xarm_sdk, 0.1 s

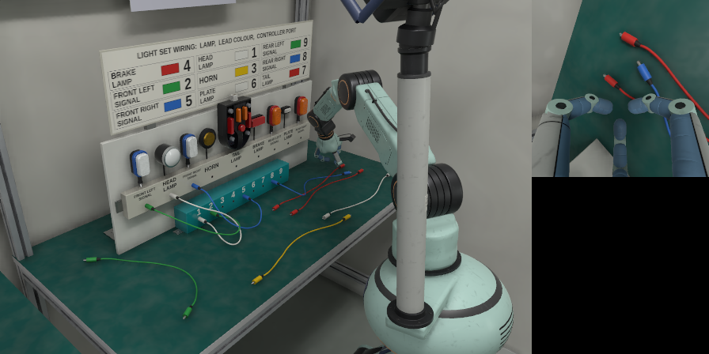R 485 -517 49, -1 -50 -86, 3 86 -50, 25, tips 0 -20 132, 18 10 133, -18 10 133. Base. Camera -292 937 774, 54 -71 -44, -79 -62 2
arm.set_servo_cartesian([485.5, -516.8, 48.8, -149.7, 0.6, 178.3])
arm.set_gripper_position(151)
arm.move_thumb(0.0, -20.4, 132.1)
arm.move_index(18.1, 10.0, 132.6)
arm.move_middle(-18.2, 9.9, 132.7)
base.move(0.0, 0.0, 0.0)

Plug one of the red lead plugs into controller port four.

arm.set_servo_cartesian([477.3, -476.6, 62.0, -155.7, 2.1, 171.7])
arm.set_gripper_position(154)
arm.move_thumb(0.0, -20.3, 132.1)
arm.move_index(18.2, 10.3, 132.7)
arm.move_middle(-18.5, 9.9, 132.8)
